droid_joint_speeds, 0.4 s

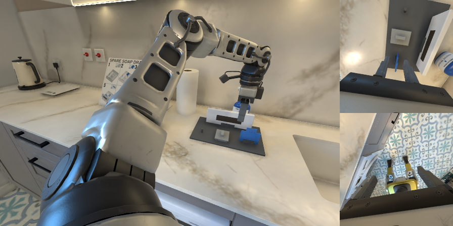R joints 124 19 -80 108 -52 98 -85, 278 -19 248, 0 0 -100, 0 -100 0, 110. L joints -46 139 21 63 -45 78 -53, 508 447 123, -1 0 -100, 76 65 -1, 38. Torso joints 426. Head 68 27. Camera 75 85 388, 34 83 -45, 93 -38 0

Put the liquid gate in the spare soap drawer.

[0.00, 0.00, 0.00, 0.00, 0.00, 0.00, 0.00, 0.00, -0.33, 0.23, 0.10, -0.29, 0.15, -0.05, 0.16, 0.66, 0.000, 0.00, 0.00]
